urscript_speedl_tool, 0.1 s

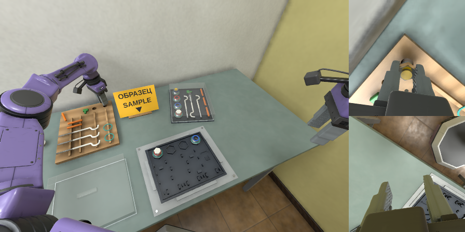R 377 324 237, 0 100 0, -41 0 -91, 50. L -372 538 586, 0 100 0, 79 0 -61, 23. Base. Camera 1434, 0 74 67, 100 0 0

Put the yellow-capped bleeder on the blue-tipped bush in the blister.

speedl(in_tool([0.000, 0.000, 0.000, 0.00, 0.00, 0.00]), a=5) # right
rq_move(120) # right
speedl(in_tool([0.008, 0.037, -0.218, 0.00, 0.00, 0.00]), a=5) # left
rq_move(214) # left
set_base([0.000, 0.000, 0.00])
